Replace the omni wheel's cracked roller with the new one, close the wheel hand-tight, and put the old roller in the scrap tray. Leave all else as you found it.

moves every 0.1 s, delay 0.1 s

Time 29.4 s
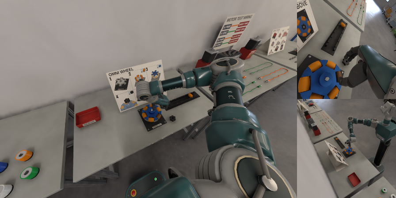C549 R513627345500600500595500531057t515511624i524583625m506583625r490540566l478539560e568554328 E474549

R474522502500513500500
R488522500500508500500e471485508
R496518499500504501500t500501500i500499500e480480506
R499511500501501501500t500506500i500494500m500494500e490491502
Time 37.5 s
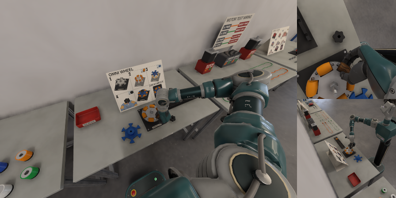C549 R516646338458586530570551450021t515527624i524563626m506563625r490540561l479540555e586558316 E474549

R511464505497487495500
R522467511496481491500m500494497r500501498l500501498
R535477517495478489500
R544487520496476488500
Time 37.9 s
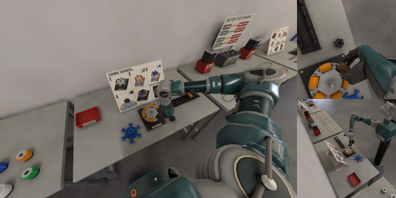C549 R521633340460589520580545460021t515527624i524564626m506564625r490541558l478541553e590554314 E474549

R548494520497476488500t502516496r500501499l500501499
R548499520498476487500
R547502520499477487500
R543512518501476487500r499501499
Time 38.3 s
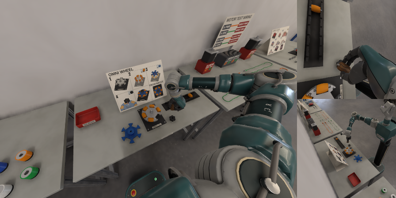C549 R540630348471596503595529489021t514527624i524564626m506564625r490542557l478542551e595554308 E474549

R537525514502476487500e505502495
R525537509503477487500e497504504
R511543505504478489500e490506511
R502540500504481491500e488511512
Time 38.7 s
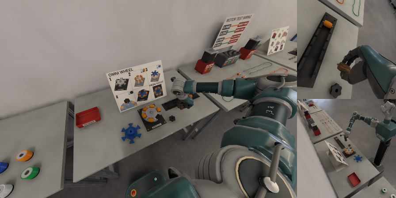C549 R556640354489599497597512521021t514527624i524564626m506564625r489543556l478542551e597555306 E474549

R499532498503485493500e492512508
R498522498502490496500
R499514498t503515496
R499508499t501507499i499496499m500497499
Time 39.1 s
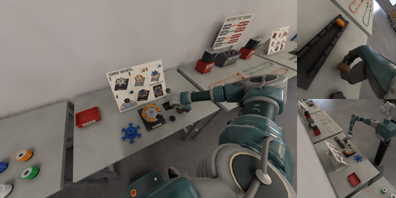C549 R558653354500600499591501542021t514527624i524564626m506564625r489543556l478542551e594559309 E474549

Rt499500500i500501500m500501500
Rt500499500
Rt500499500i500502500m500502500
Rt500498500i500502500m500502500
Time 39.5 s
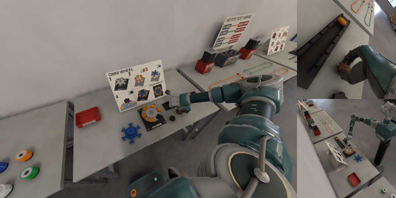C549 R558655354500600500590500543024t514526624i524565626m506565625r489543556l478542551e593559310 E474549

Rt500497500i500503500m500503500
Rt500491500i500510500m500509501r500498503l500500502
Rt501493500r500498507l501498505
Rm500507500l501496505
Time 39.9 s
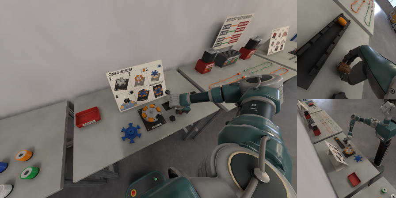C549 R558655354500600499590501543032t514522624i524569626m506569625r489542557l478542551e593559310 E474549

Rr500500503l501498505
Rr500500502l500500502
R500493499r500500502l500500502
R500482499l500500502
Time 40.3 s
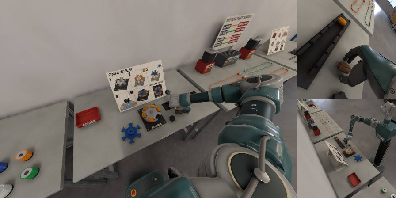C549 R558655354500600499590500543043t515518624i524576626m506576625r490541563l478539557e593559310 E474549

R503473504r500500502
R509472512l501500501
R518477523501501499500
R525486532r500500501
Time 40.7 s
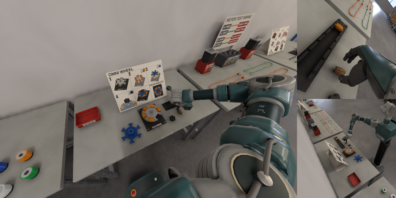C549 R559646357499600500590501543044t515517624i524576626m506576625r490540565l478539559e596557307 E474549

R529494538
R531498539
R531499539
R530499538
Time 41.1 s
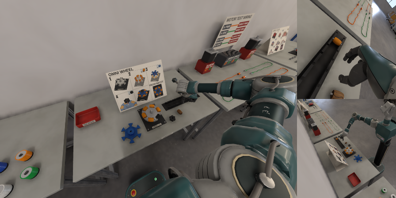C549 R571643371500600500591500542044t515517624i524576626m506576625r490540566l479539559e597556306 E474549

R529499536
R527500534e488500513
R522502529
R516504521
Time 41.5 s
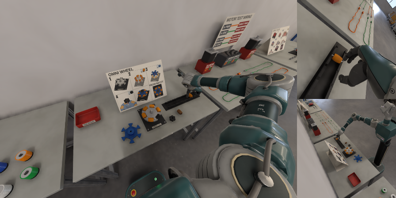C549 R583643387500600500591500542044t515517624i524576626m506576625r490540566l479539559e593557309 E474549

R510504511
R504501504
R500499500
hold
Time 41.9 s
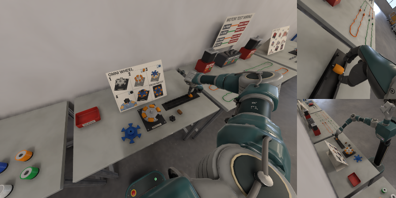C549 R588645393500600500591500542044t515517624i524576626m506576625r490540566l479539559e590557312 E474549

hold
R499507500
R498515502500501500500t500503500i500496499m500498500
R498520501t500508500i500490499m500492500
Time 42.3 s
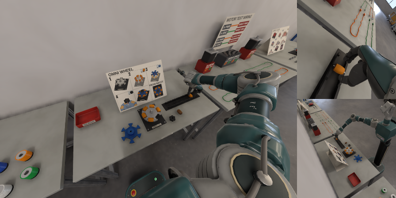C549 R588647394500600500591500542044t515517624i524576626m506576625r490540566l479539559e590558313 E474549

R498519500t500512500i500487500m500489500
R500512498t500511500m500489500
Rt500503500i499500500m500499500
Rt500507498i499498499m500499499r500500498l500500498
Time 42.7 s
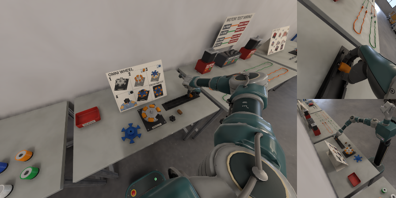C549 R588653394500600500591500541023t515527625i524565626m506566625r490540566l479539559e586561315 E474549

Rt501513496i499495498m500496498r500500497
Rt501515495i499492497m500494497l501500497
R499499499t501515495i499490497m500492497r500500497
Rt501514496r500500497l501501498
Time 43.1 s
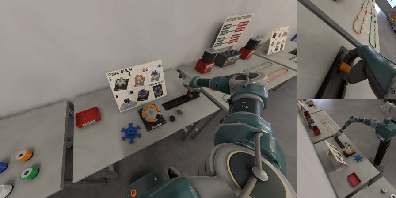C549 R588654394500600500591500541022t515529624i524566625m506566624r490540563l479539557e586561315 E474549

Rl500500498
Rt501515496m499493498r500500497l500500498
Rl500500498
R500494498
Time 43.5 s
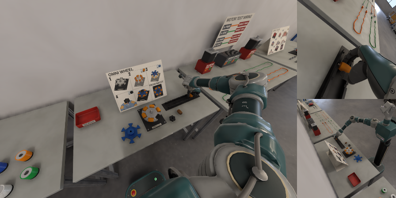C549 R588654394500600500591500541021t515529624i524565625m506566624r490540560l479540554e586561316 E474549

R500486498t502515496i499492498r500501497l500501498
R500473499499503501500
R499459499498508504500
R494451494497512507500r500501499l500501499
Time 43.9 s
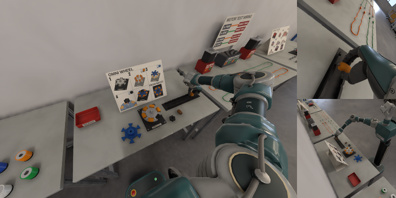C549 R588646394499600499592501538021t515529624i524565625m506566624r490541557l478541552e588559314 E474549

R485451486497515508500
R473462477498516508500
R462477469498516509500r500501499
R457491464498515509500
